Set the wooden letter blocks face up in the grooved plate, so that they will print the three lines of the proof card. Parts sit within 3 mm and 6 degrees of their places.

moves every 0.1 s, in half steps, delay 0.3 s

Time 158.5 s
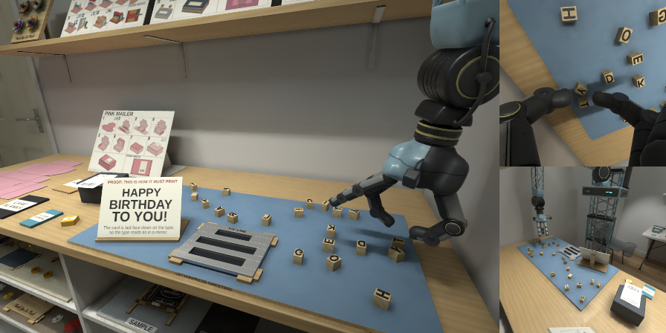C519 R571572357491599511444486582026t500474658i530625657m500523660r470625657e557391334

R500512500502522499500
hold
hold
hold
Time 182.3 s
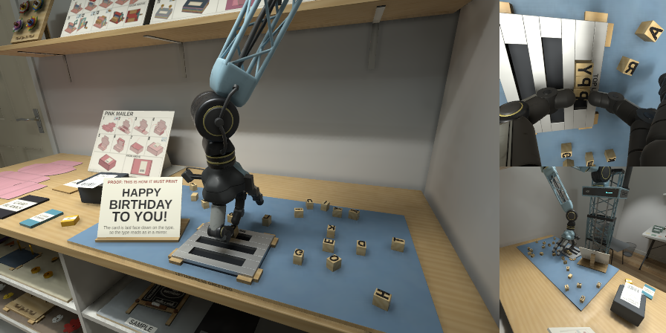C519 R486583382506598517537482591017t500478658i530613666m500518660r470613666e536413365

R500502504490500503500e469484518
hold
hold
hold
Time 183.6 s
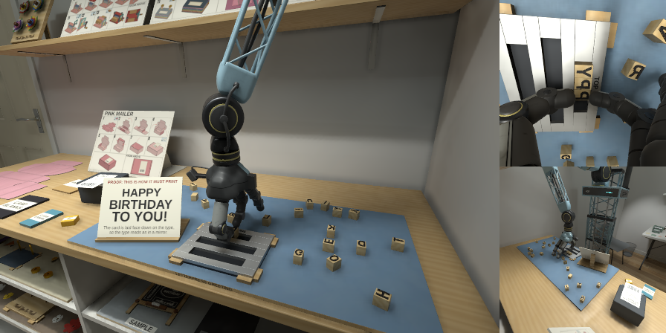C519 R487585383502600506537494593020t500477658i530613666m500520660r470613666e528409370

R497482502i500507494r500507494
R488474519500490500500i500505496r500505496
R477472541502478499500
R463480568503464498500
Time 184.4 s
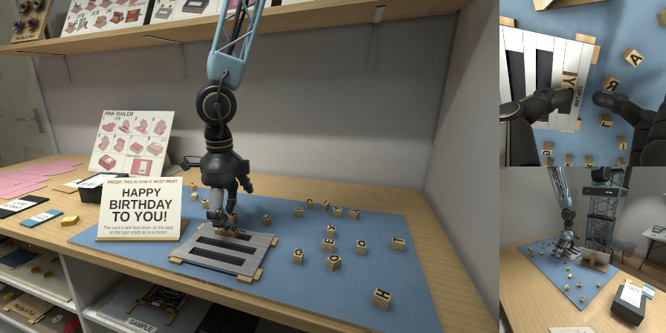C519 R479579395501600508515492599027t500474658i530624657m500524660r470624657e511400377

R459500574504458500500e379492530
R461498573504460500500i500501499r500501499e376496525
R463498572504462500500i500503497r500503497e378502520
R466498566504466500500i500503497r500503497
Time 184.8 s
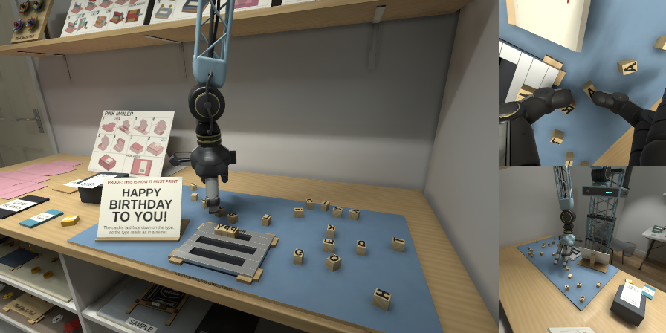C519 R470580411497599511483489598027t500474658i530622660m500524660r470622660e487398384

R472500551503472501500i500505496r500505496
R482498533503482501500i500503497r500503497
R493500516502492499500
Ri500504496r500504496
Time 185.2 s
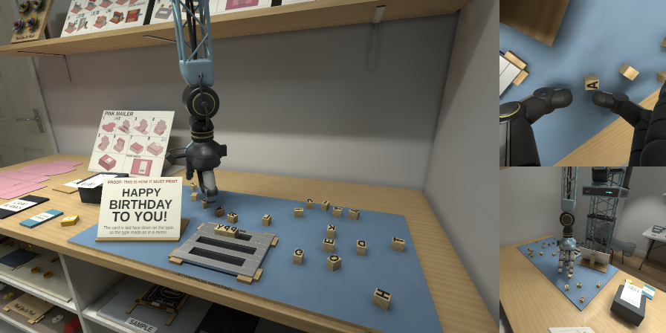C519 R463579425494599512460486591027t500474658i530620661m500524660r470620661e465399387

hold
Ri500505496r500505496
Ri500505496r500505496
hold
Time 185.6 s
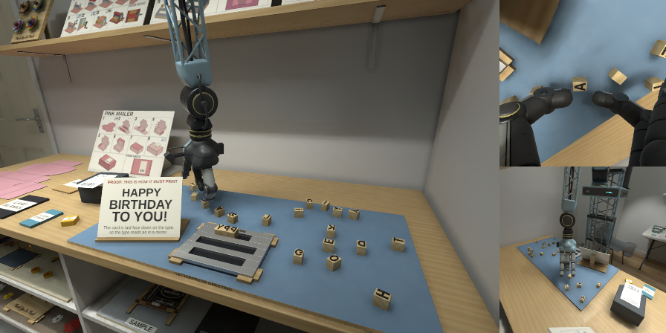C519 R462579427494599513456486589027t500474658i530621661m500524660r470621661e462399387

R500516500i500501499r500501499
R500534500i500501499r500501499
R502538499
R498526501t500501500m500499500
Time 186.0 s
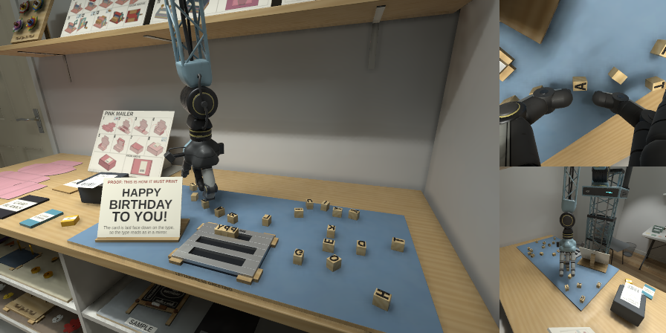C519 R462580427494599513457486589027t500474658i530624658m500524660r470624658e463400388

R500512500t500505500m500495500
R500504500
Rm500495500
Rt500503500m500495500
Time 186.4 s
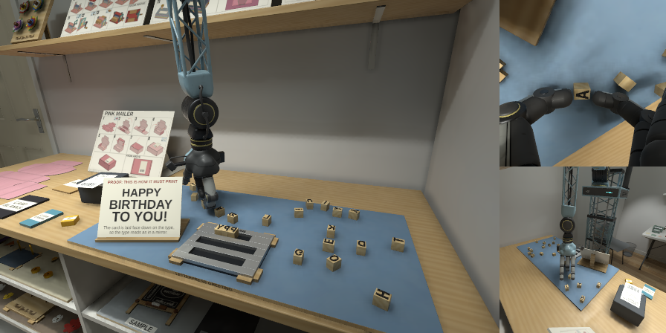C519 R462586426494599512456486589024t500475658i530623658m500522660r470623658e465406389

Rt500498500m500499500
Rt500499499i500499500m500498498r500499500
Ri500498502r500498502
Rt500502500i500497502m500497499r500497502
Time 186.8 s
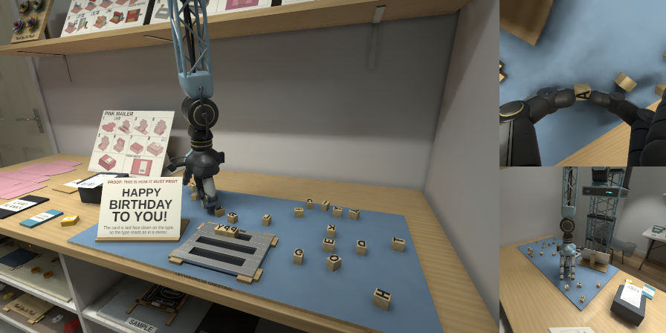C519 R462586427494599513457486589017t500478658i530623658m500518661r470623658e466406389

Rt500502500i500499501r500499501
hold
R502498499i500501499r500501499
R502482499
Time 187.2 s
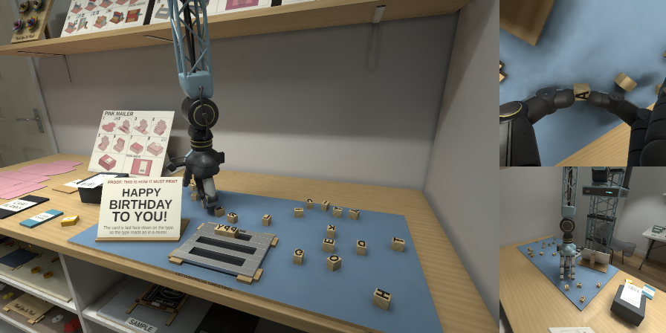C519 R462586427494599513457486589017t500477658i530617664m500518660r470617664e466406389

R504462500500496500500
R523442500500484500500i500498501m500497499r500498501
R547436498500468500500
R582452494501446502500i500497502r500497502e561460481
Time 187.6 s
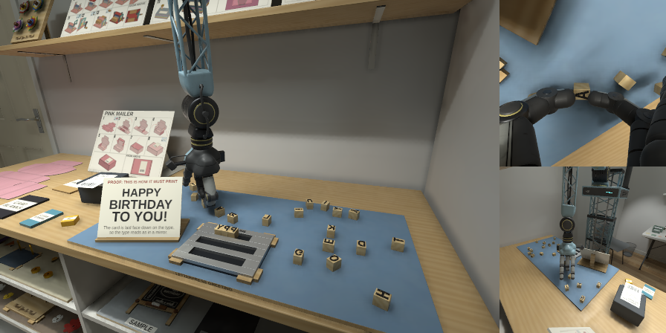C519 R462583427494599513456486589017t500478658i530618663m500517660r470618663e466402388

R604478489499424503500t500502499i500497502r500497502e591486485
R611496480499410503500e605504486
R601500472499406503500
R583500457501406502500
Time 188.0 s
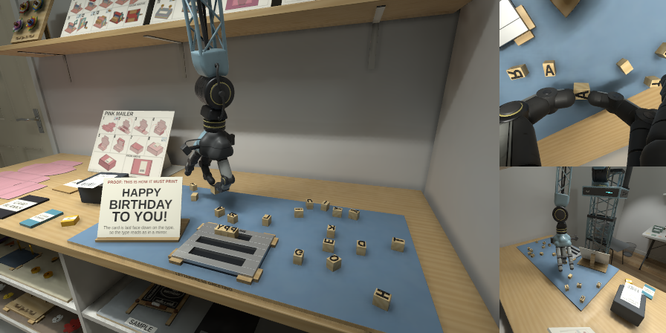C519 R476573425489599510427485567017t500478658i530615665m500517660r470615665e477394385

R567500448501404502500
R551500436499404503500
R535500429498406501500e536496486
R517500417498406501500e517490490
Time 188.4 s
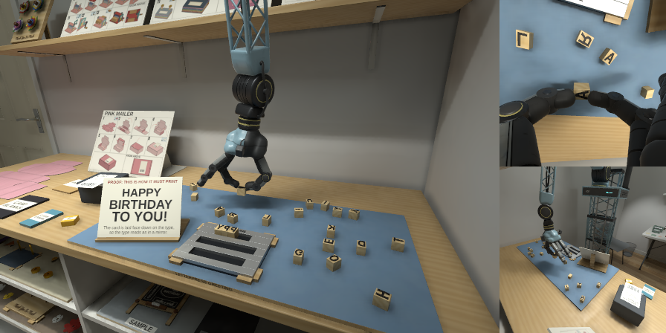C519 R494573417484599502402484506017t500478658i530613666m500517660r470613666e496395381

R498500409498406501500
R482502400498408501500
R470504395498412501500
R466520409497430499500
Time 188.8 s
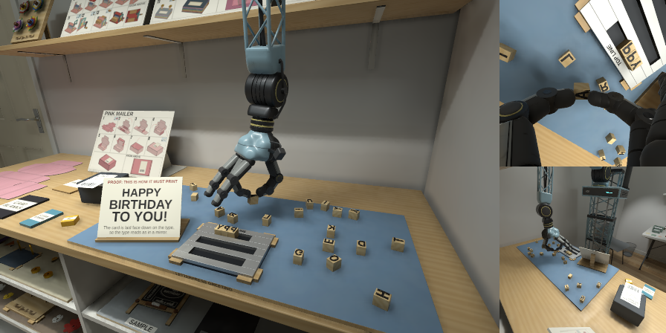C519 R499573401486598490420483443017t500478658i530613666m500517660r470613666e503393378

R470536432497450499500e474524519
R481542463497472499500e489536518
R491534484
R498518497
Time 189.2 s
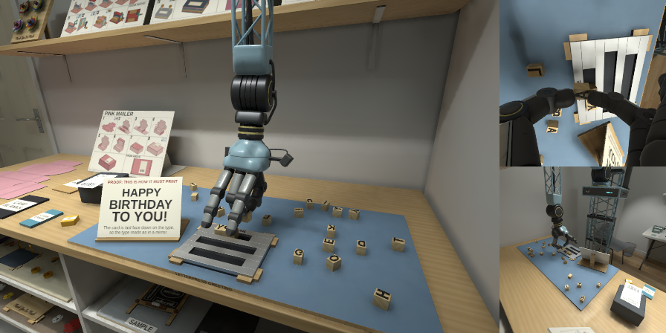C519 R493577382492598484459482411017t500478658i530613666m500517660r470613666e500394379

hold
hold
hold
R499500498
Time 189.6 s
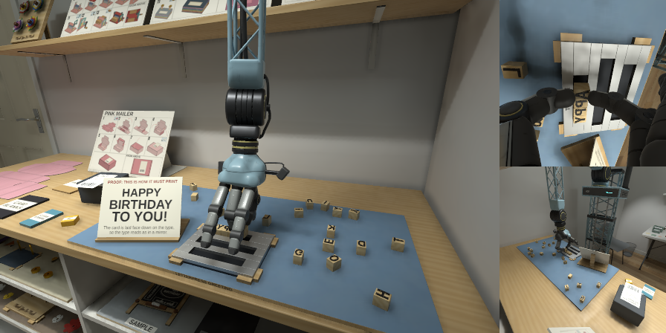C519 R492582380493598483463481409017t500478658i530613666m500517660r470613666e499399381

R496502500
R492502502
R492502502e504504500
R494504501
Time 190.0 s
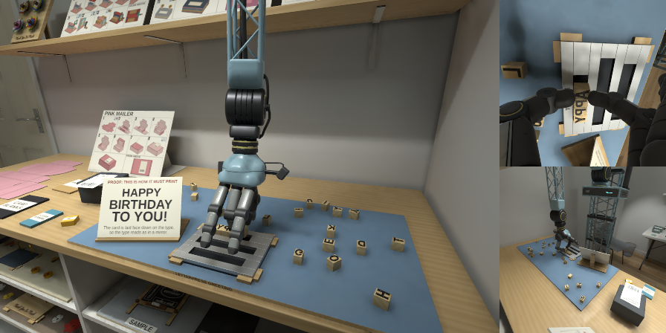C519 R492582380493598483463481409017t500478658i530613666m500517660r470613666e499399381

R499506503
R498506504
R498504501504500500500
R496506498510500497500
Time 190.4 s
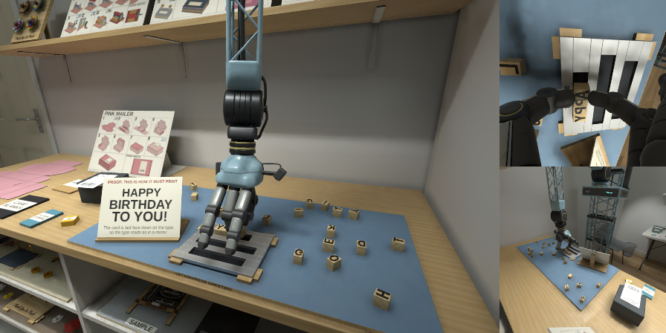C519 R491583381493598483463481409017t500478658i530613666m500517660r470613666e499400381

R498506497513500495500
R496506498511500496500
R499504498508500498500
hold
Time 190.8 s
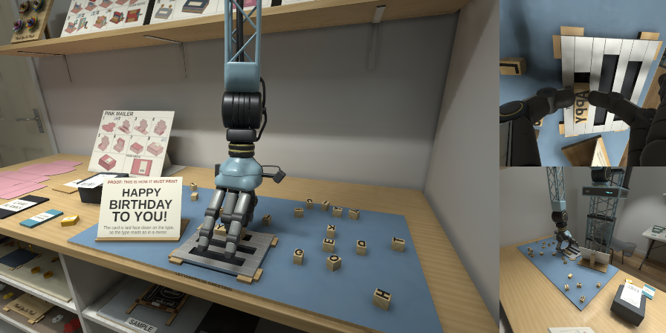C519 R490584381495599488463487408016t500478658i530613666m500517660r470613666e497400382

hold
hold
Rt500501499m500498499
Rt500501500m500499500
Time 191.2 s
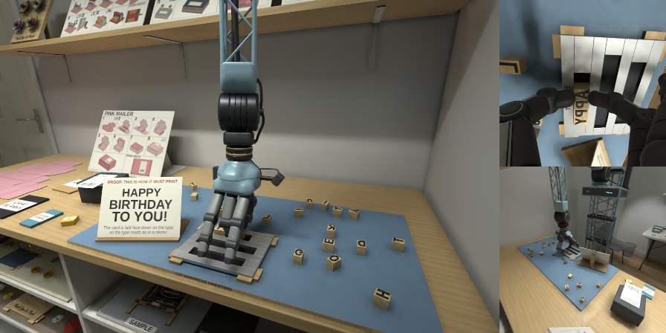C519 R490584381496600492462491408016t500478658i530613666m500517660r470613666e495400383

Rt500499500m500501500
hold
Rt500498500m500502500
Rt500496500i500504497m500505500r500504497
Ri500508494m500505500r500508494
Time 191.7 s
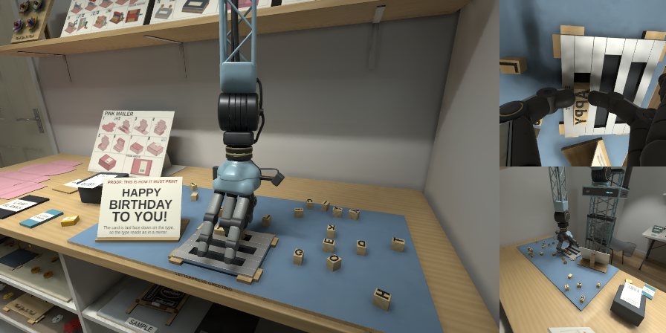C519 R490584381496600491463490408017t500477658i530613666m500518660r470613666e495400383

Rt500498500i500509493r500509493
Ri500507494r500507494
R499482498i500504496r500504496
R499456498i500503498r500503498
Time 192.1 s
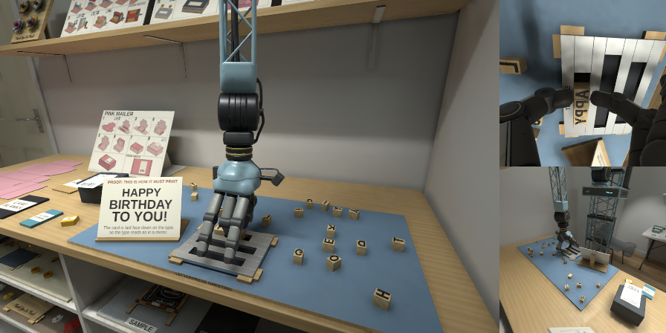C519 R490584381496600491463490408025t500474658i530618662m500522660r470618662e495400383

R500428500
R500416500e509416463
R501422502e513426463
R500438500e512442468
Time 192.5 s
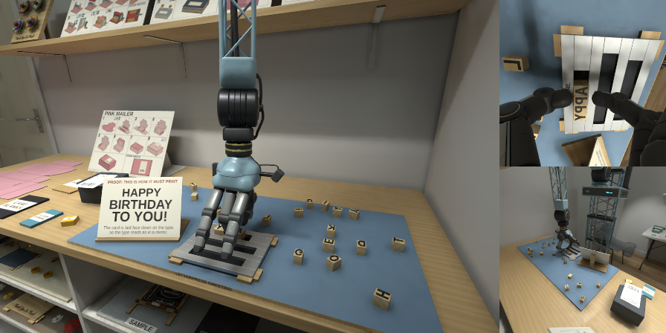C519 R490577380496600492462491408026t500474658i530625656m500523660r470625656e495392380

R500462500e509466479
Re506486490
hold
hold
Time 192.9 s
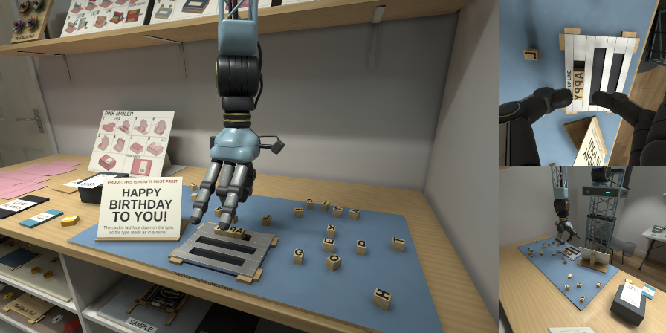C519 R490564381496600492463491408026t500474658i530624658m500523660r470624658e496380373

hold
hold
R503500498500502500500
R508500498500504500500
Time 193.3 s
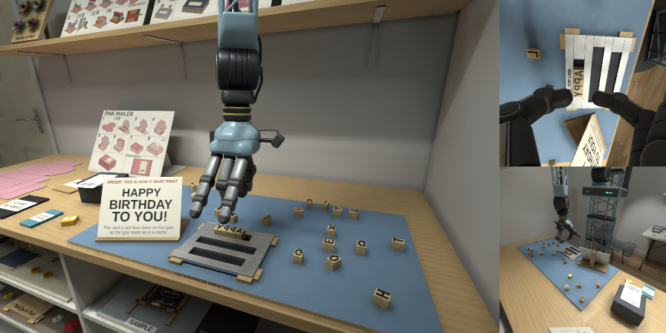C519 R490563381496600491463491408026t500474658i530624658m500523660r470624658e497380373

R514500496499508498500
R519500496501510497500
R522500494502514499500e521500493
R528500493502516499500e531500489
R535500489502520499500e532500488
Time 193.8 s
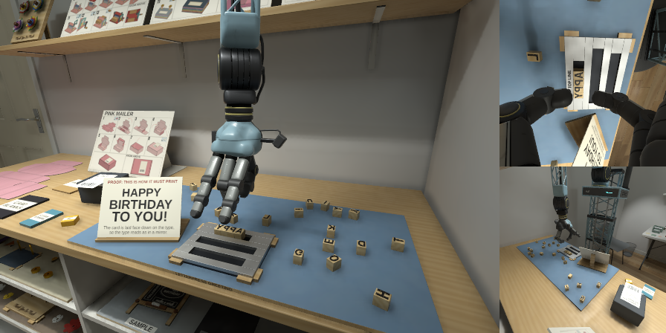C519 R492563380496600491459490409026t500474658i530624658m500523660r470624658e498380373

R538502490501522497500e530500488
R539500487501524497500e533500486
R542500485503526498500e535502485
R547500482503530498500e537498481
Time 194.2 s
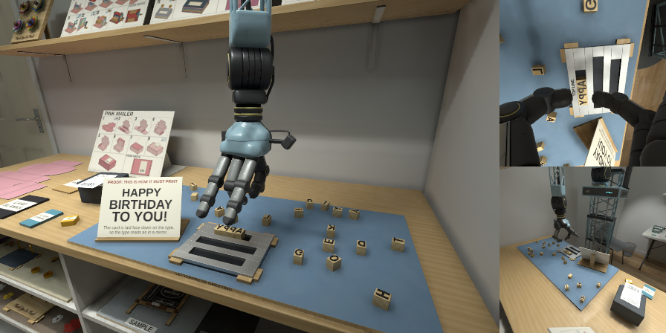C519 R498563379496600493448492415026t500474658i530624658m500523660r470624658e504380370

R549502481502532499500
R551500480502532499500
R553500476502534499500
R553500472502536499500
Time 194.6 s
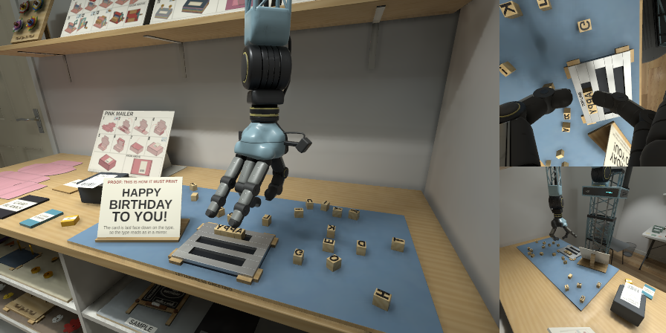C519 R507564376497600495432494427026t500474658i530624658m500523660r470624658e512380367

R551500473502538499500
R552500470502538499500
R552500466503538501500
R551500464503538501500
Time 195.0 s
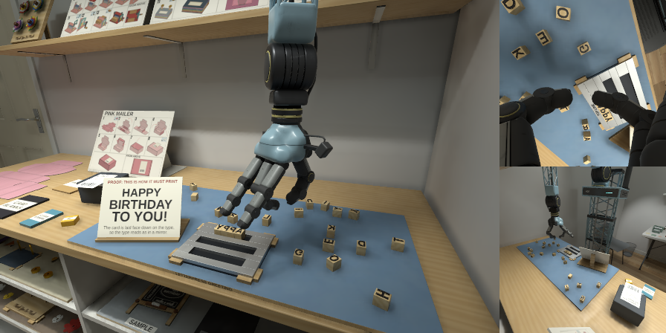C519 R518564371496600497416495446026t500474658i530624658m500523660r470624658e521379361

R548500463503540501500e545500465
R545500462503540501500e541500467
R543500459502540503500e542500464
R543500459502540503500e541500463
